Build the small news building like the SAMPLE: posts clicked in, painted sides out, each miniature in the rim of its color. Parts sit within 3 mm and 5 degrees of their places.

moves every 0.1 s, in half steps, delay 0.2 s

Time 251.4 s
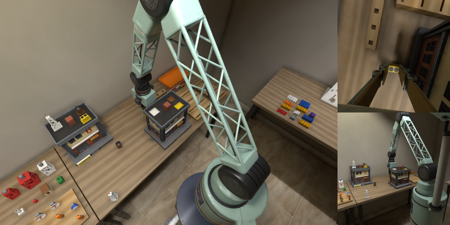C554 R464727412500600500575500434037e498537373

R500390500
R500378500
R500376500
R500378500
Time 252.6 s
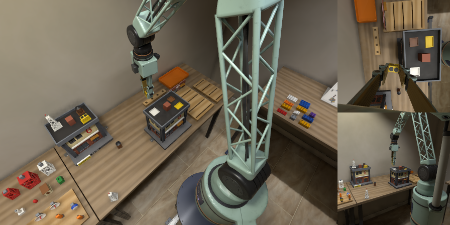C554 R473670409498600500540501408037e532508340

R570480481500560496500
R562486483498548496500
R554488485498542496500
R550492487498544498500
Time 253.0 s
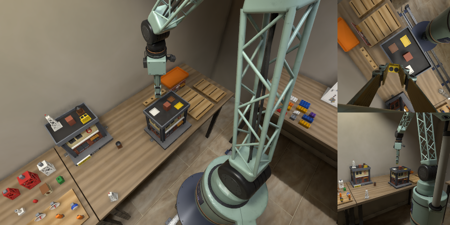C554 R488665405499600501497501400037e542504332

R560490483498550498500
R572492479500556498500
R578496480500562498500
R574506480500562496500
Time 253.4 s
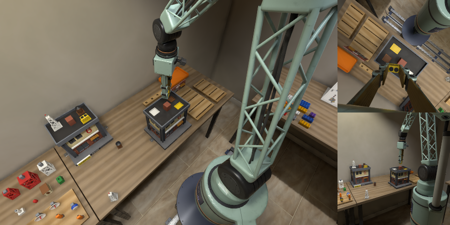C554 R500663401498600500462499408037e549501325

R560522483498552496500
R542536487498536496500
R522548494498520496500
R508548498500506496500
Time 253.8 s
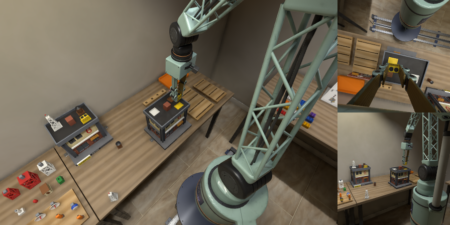C554 R513667398498600500431499428037e554500322

R500538500
R500524500
R500510500
hold
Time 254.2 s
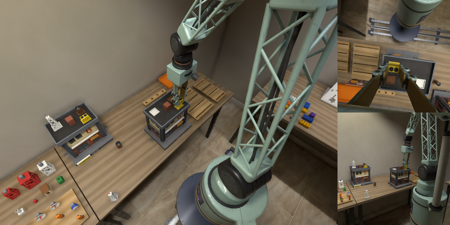C554 R514675397500600500429500430037e551502328

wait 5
R500502500
R500506498
R500508498
R500510498
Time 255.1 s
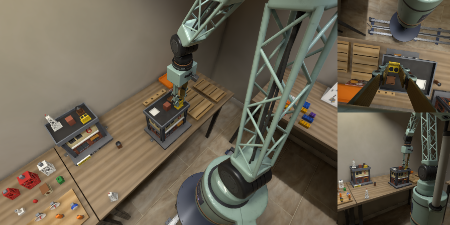C554 R514675397500600500429500430037e550502329

R500510500
R500510500
R500510500
R500510500
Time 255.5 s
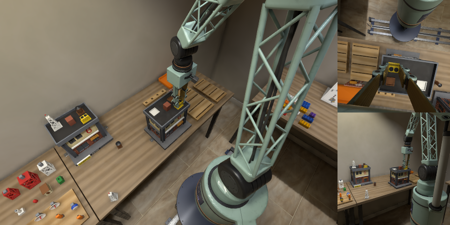C554 R514678397500600500429500430037e550502331

R500508500
R500504500
R500500500
hold
